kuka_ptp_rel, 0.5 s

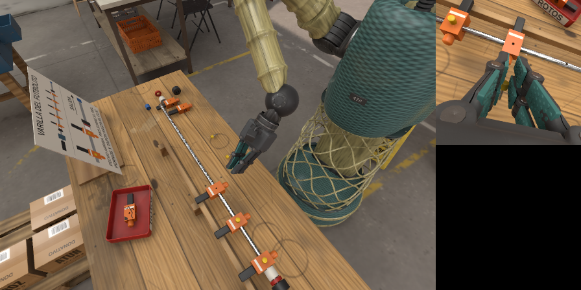R joints 138 28 41 126 66 53 111, 716 -98 145, 65 -5 -76, -11 -99 -4, 11. Torso joints 564. Base. Camera 983 157 734, -38 -48 -79, -75 66 -4

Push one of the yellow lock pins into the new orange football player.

PTP_REL {A1 -5.05, A2 -0.19, A3 -1.38, A4 3.55, A5 -30.00, A6 12.81, A7 16.63}
GRIP(5.9)
